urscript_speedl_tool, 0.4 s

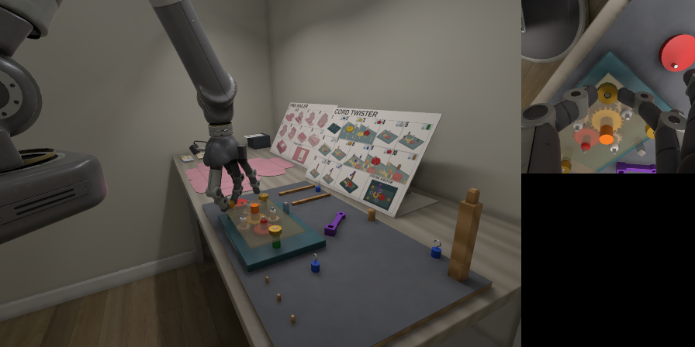R -107 286 654, 0 100 0, 47 0 88, 22, tips 0 -25 176, 30 99 175, 0 21 177, -30 97 175. Base. Camera 374, -2 32 95, 100 8 0

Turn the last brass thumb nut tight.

speedl(in_tool([0.001, 0.001, 0.002, 0.00, 0.00, -0.84]), a=5)
rq_move(208)
set_thumb([0.000, -0.027, 0.006])
set_index([0.000, 0.005, -0.002])
set_middle([0.000, 0.031, 0.008])
set_ring([0.000, 0.005, -0.001])
set_base([0.000, 0.000, 0.000])
